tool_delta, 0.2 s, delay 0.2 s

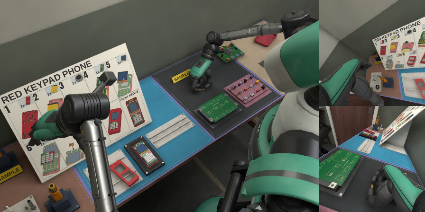R 203 957 913, 21 92 -32, -85 1 -53, 9, tips 17 29 107, 18 63 108, 6 43 74, -9 40 66, -21 39 59. L -209 607 407, 0 100 1, 91 0 -41, 96, tips 15 12 123, 21 -106 124, 4 -106 125, -13 -107 122, -28 -104 102. Base. Camera 956, 1 76 65, 100 -2 0

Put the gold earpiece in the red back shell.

R498500504498500504499t500501499i500498499m500500501r499500500l500500500 B500500500
